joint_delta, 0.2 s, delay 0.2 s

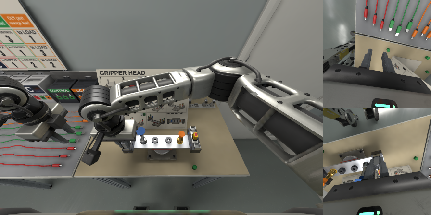R joints 84 -10 -94 97 -97 88 -73, 273 130 989, 1 0 -100, -1 100 0, 13. L joints 87 90 -97 130 -96 82 131, 302 350 992, 0 0 -100, 100 1 0, 29. Torso joints 490. Base. Head 0 49. Camera 118 0 1360, 66 0 -75, 0 -100 0

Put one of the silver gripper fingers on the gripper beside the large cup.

R497499496499498497500487 B500500500 E500500
